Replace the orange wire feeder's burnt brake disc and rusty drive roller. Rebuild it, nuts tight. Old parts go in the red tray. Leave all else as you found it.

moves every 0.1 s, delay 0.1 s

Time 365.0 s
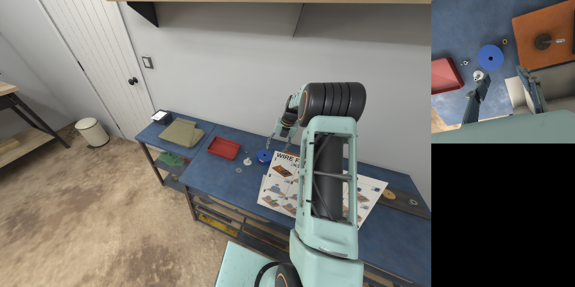C545 R586650388500600501592500461072e556539315

R549481493
R548481493
R547484492
R543494493501500499500
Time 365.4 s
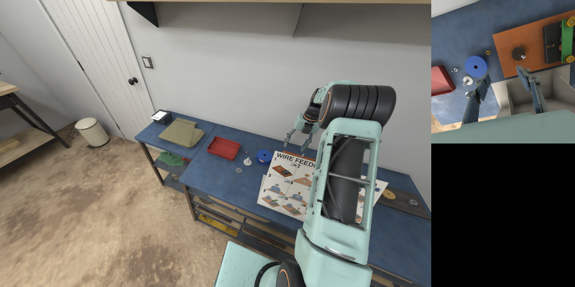C545 R610640385501600501592500461072e570541312

R534508495
R520517497
R508520499
R501516500
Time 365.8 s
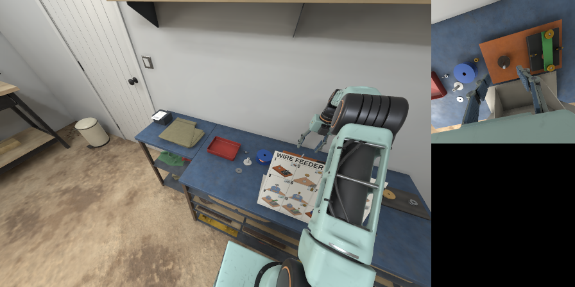C545 R622644382501600502592500461072e575546312

R499509501
R499504500
R499502500
R500501500
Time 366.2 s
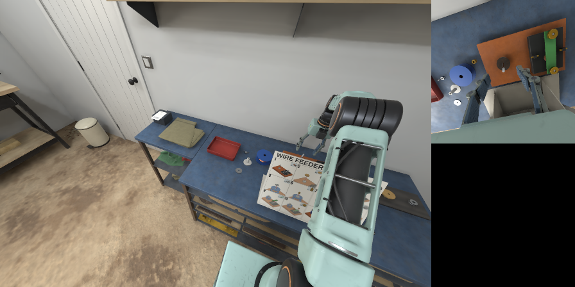C545 R623648382501600502592500461072e575547313

hold
hold
R500507500
R501516500
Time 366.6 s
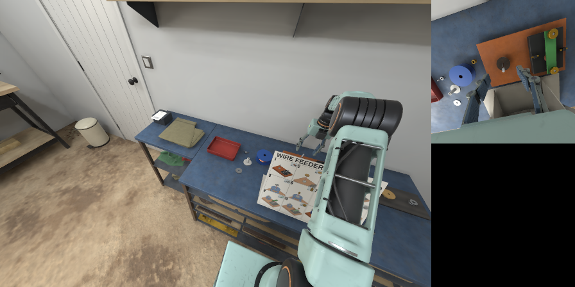C545 R623648383502600502592500461072e575547313

R501526500e501512507
R500532500e502515508
R499536500e504517508
R501535500500500500500e504518507
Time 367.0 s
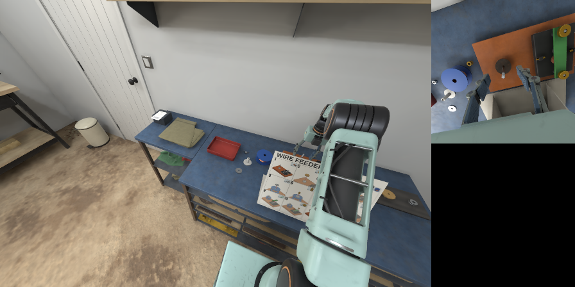C545 R623662382501600502592500461072e577554316

R501532500e504518507
R500529500e503516506
R500521500
R500512500
